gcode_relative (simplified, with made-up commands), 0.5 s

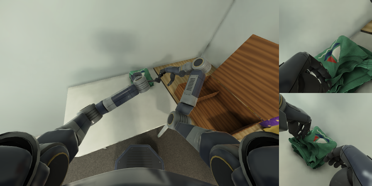R 558 -173 945, -2 24 -97, 77 62 14, 69, tips 14 5 124, 21 89 126, 4 89 125, -12 90 122, -28 91 108. L 580 5 899, 27 5 -96, -94 -19 -27, 0, tips 16 -43 123, 21 -56 126, 4 -57 125, -12 -51 122, -28 -53 109. Base. Head 0 54. Camera 107 -1 1420, 58 0 -81, 0 -100 0

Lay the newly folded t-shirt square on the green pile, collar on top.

T1 G91 G1 X0.0 Y0.0 Z0.0 A0.0 B0.0 C0.0 S69.5
T2 G91 G1 X-3.1 Y-0.8 Z-3.1 A1.2 B-5.1 C0.0 S0.0
